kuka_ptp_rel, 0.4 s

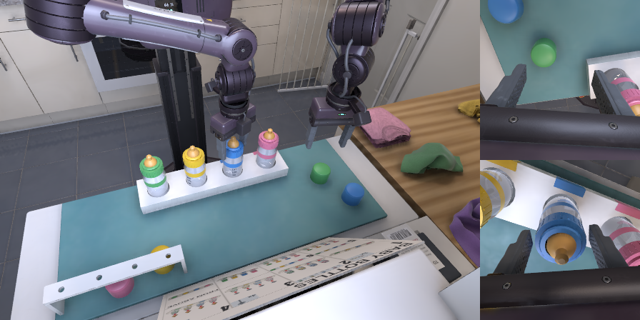R joints 96 4 -107 96 -73 4 156, 400 47 135, 0 0 -100, -42 91 0, 66. L joints 113 46 -123 99 -72 13 -55, 500 257 184, 0 0 -100, -26 -97 0, 76. Torso joints 774. Base. Camera 905 -138 670, -63 26 -73, 35 94 3

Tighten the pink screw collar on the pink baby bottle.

R: PTP_REL {A1 1.44, A2 -0.34, A3 -0.65, A4 0.41, A5 0.67, A6 1.37, A7 -5.92}
L: PTP_REL {A1 -0.29, A2 0.58, A3 0.22, A4 0.48, A5 0.28, A6 -0.04, A7 1.02}
